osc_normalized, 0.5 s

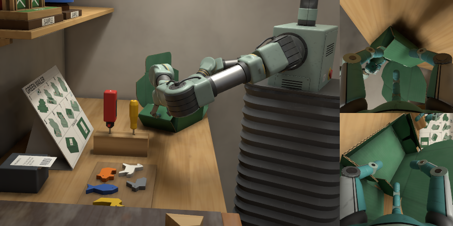R 551 -135 955, 13 83 -54, 87 17 47, 68, tips 0 -42 145, 36 21 145, -36 21 144. L 504 122 969, 24 -66 -71, 38 74 -55, 62, tips 0 39 141, 34 -20 141, -34 -20 141. Base. Camera -312 1636 1438, 45 -85 -27, -88 -48 5

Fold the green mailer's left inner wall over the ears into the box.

[0.000, 0.000, 0.000, 0.000, 0.000, 0.000, -0.16, 0.000, 0.008, -0.006, 0.000, 0.000, 0.000, -0.009, -0.004, 0.000, -0.007, 0.018, -0.018, 0.011, -0.041, 0.003, 0.08, 0.000, 0.018, 0.013, 0.008, -0.001, 0.004, -0.009, -0.002, 0.004, 0.000, 0.000, 0.000]
